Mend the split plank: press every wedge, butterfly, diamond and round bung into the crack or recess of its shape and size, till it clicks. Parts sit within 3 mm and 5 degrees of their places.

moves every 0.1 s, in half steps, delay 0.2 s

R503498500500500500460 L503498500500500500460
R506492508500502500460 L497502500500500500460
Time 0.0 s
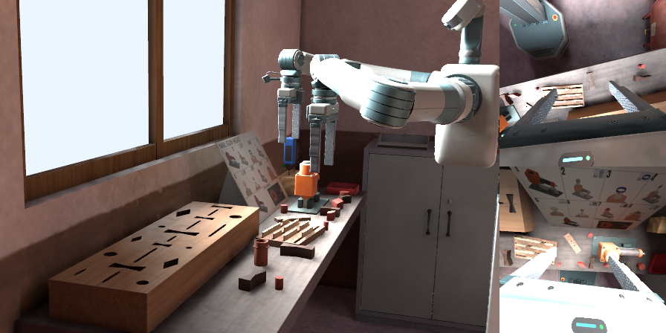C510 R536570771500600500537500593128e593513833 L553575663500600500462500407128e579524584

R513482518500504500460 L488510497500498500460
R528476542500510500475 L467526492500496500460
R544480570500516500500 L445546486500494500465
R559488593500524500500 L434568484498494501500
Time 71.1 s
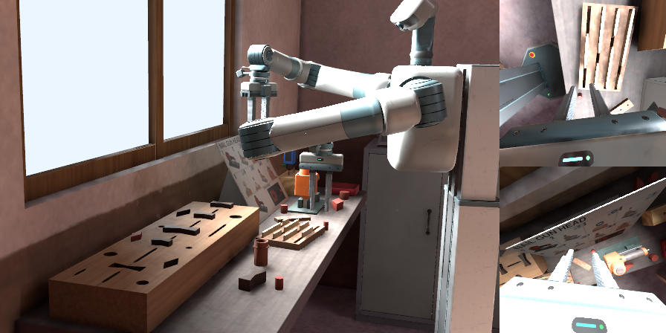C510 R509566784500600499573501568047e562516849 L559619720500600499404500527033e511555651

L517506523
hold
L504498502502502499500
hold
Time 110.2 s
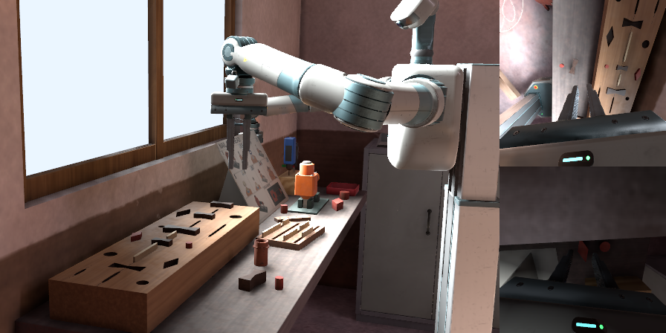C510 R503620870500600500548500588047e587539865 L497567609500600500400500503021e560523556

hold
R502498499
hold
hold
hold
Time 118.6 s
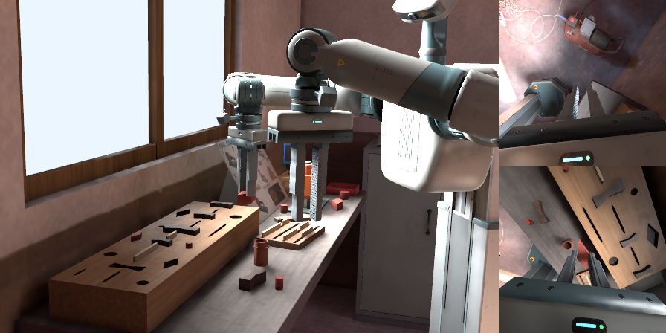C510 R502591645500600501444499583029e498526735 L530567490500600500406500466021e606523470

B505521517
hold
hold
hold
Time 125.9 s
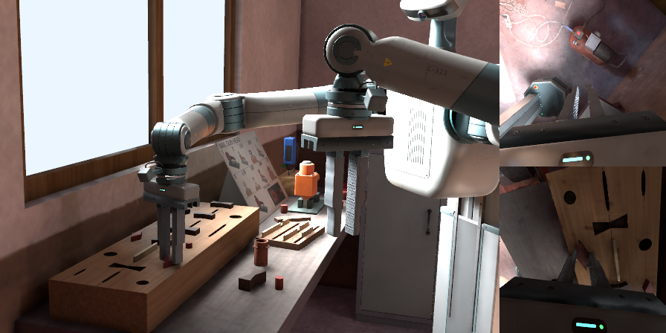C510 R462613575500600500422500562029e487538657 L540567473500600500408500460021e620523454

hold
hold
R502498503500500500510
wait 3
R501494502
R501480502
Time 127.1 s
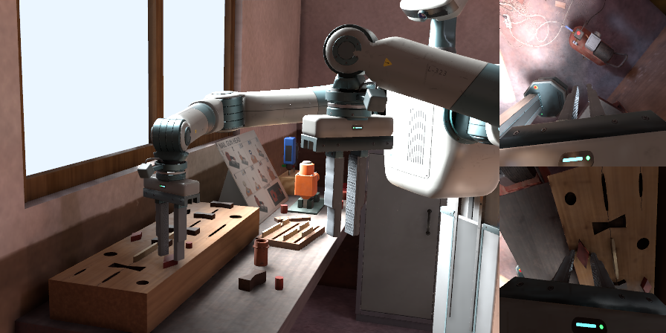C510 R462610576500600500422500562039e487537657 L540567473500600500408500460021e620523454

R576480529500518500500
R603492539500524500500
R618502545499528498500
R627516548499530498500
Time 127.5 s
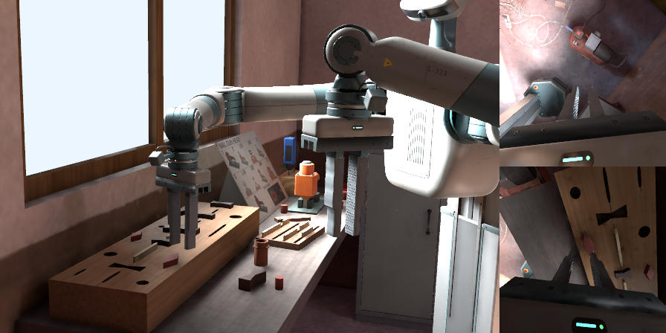C510 R470605578500600500426499567039e486533661 L540567473500600500408500460021e620523454

R630532549499532498500
R629550547500530497500
R625564545500530497500
R622572545500528497500
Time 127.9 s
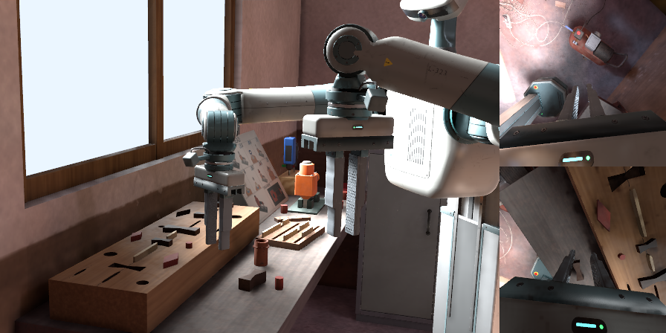C510 R489608585499600500438500579039e485535669 L540567473500600500408500460021e620523454

R622570545502528499500
R618558542500528500500
R608542540500526500500
R584524530499520498500
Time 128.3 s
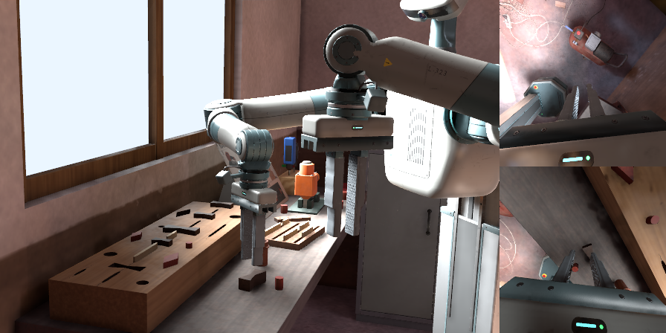C510 R509619591500600500452500588039e486543673 L540567473500600500408500460021e620523454

R557510523499514498500
R532504514
hold
hold
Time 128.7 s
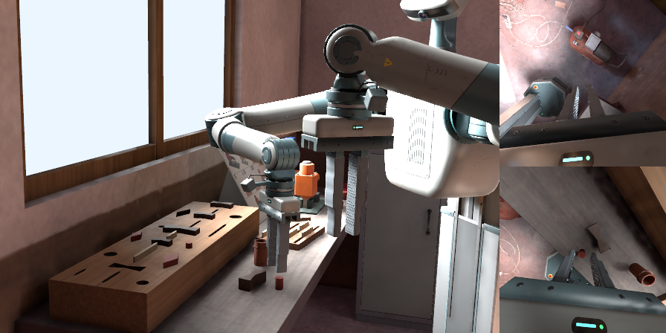C510 R522623596500600500462500592039e487550673 L540567473500600500408500460021e620523454

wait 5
R500498500
hold
hold
hold
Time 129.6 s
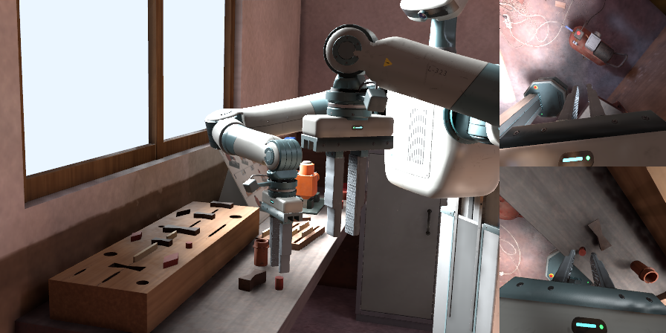C510 R523624596500600500462500593039e487550673 L540567473500600500408500460021e620523454

R501500502
R502508503
R502520503
R502530503
R501536502
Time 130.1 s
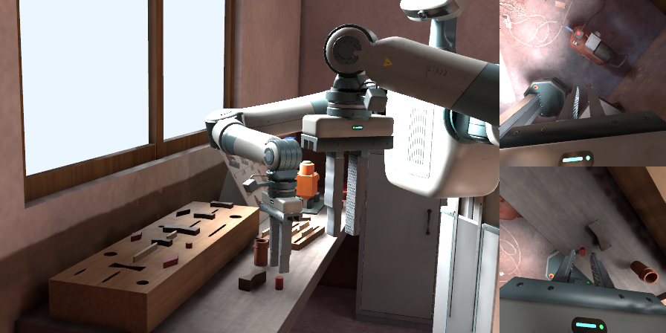C510 R523624596500600500462500593039e487550673 L540567473500600500408500460021e620523454

R501532502
R501526502500500500500
hold
hold
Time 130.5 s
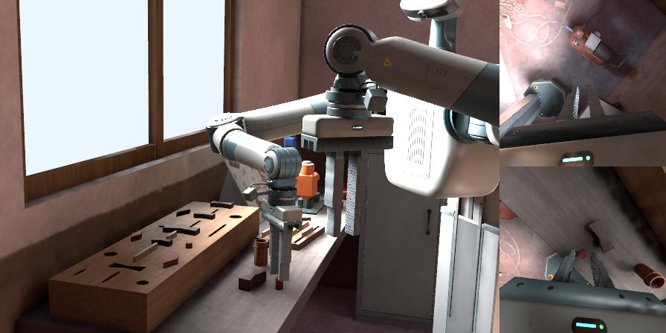C510 R523629596500600500462500593039e488554673 L540567473500600500408500460021e620523454

hold
R500500503500500500462
hold
hold
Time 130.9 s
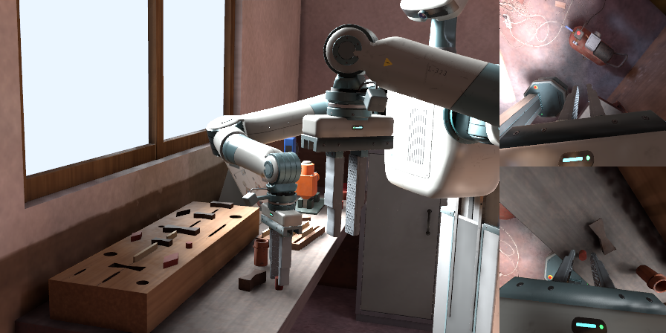C510 R523631596500600500462500593039e488555673 L540567473500600500408500460021e620523454

R501498502
R501496502
R501486502
R500470503
R488442511
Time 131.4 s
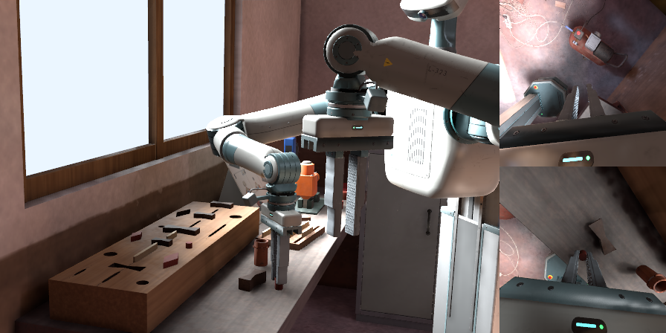C510 R523631596500600500462500593018e488555673 L540567473500600500408500460021e620523454

R474416522500502500500
R452402535500506500500
R435398550500508500500
R421402558500508500500
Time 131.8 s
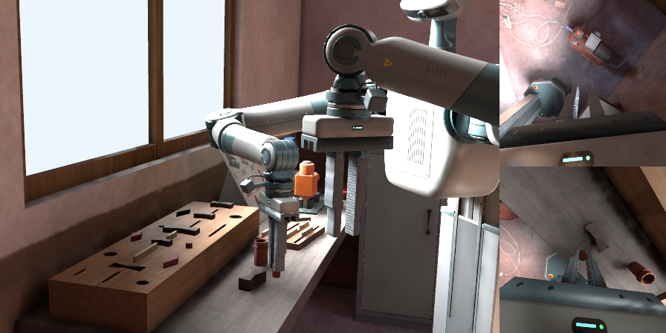C510 R520622598500600500463500593018e487550675 L540567473500600500408500460021e620523454

R413408564500510500500e499424587
R405422570500510500500e507438587
R400438573500512500500
R394460578500512500500
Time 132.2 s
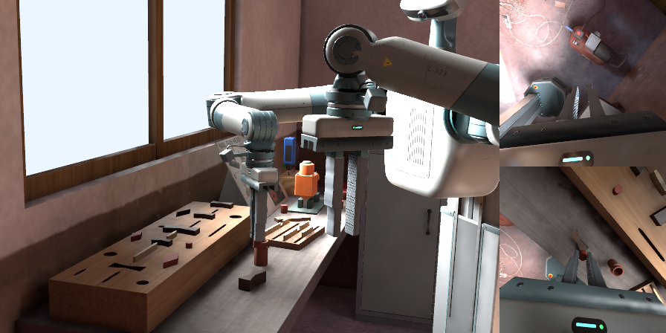C510 R508607607500600500467500595018e486539687 L540567473500600500408500460021e620523454

R390478580501512502500
R387492583501512502500
R387496583501512502500
R387498583501512502500
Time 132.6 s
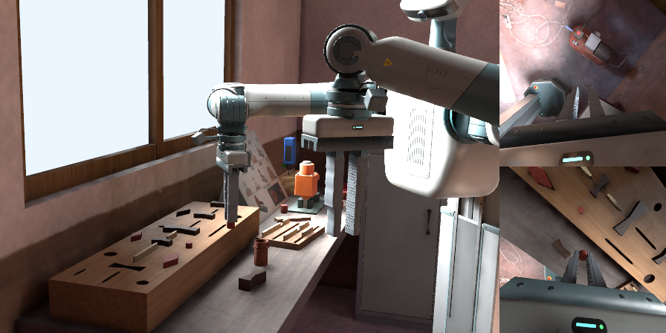C510 R491601619501600500474500596018e489533702 L540567473500600500408500460021e620523454

R389498582501512502500
R389500582501512502500
R389500582501512502500e514494537
R389500582498512501500e512494531
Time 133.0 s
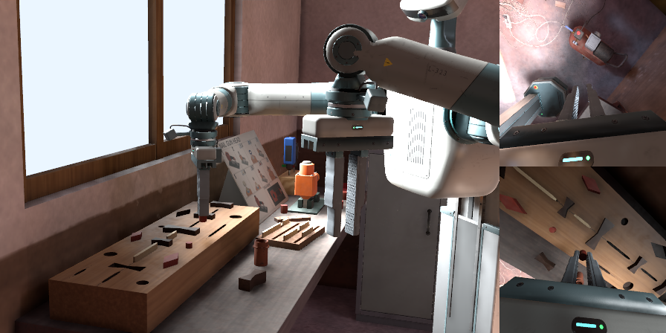C510 R473600632501600500480500598018e492532713 L540567473500600500408500460021e620523454

R390500580500512503500e511494525
R403504574500512503500
R419510562
R445524543501506502500
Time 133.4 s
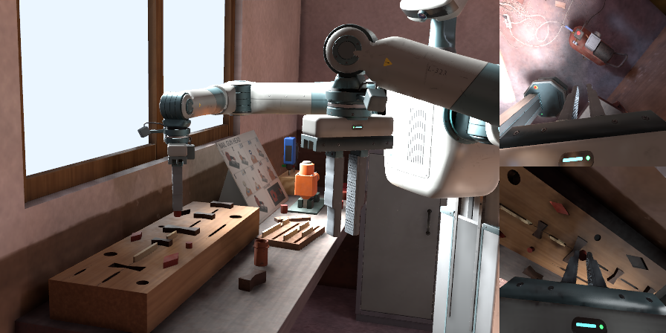C510 R455601644501600500487500599018e495531719 L540567473500600500408500460021e620523454

R468534524
R485536511
R496530505
hold
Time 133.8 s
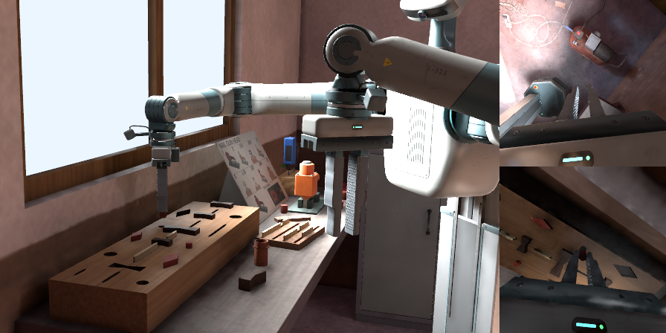C510 R446605651501600500490500599018e495533720 L540567473500600500408500460021e620523454

hold
hold
hold
R502504499
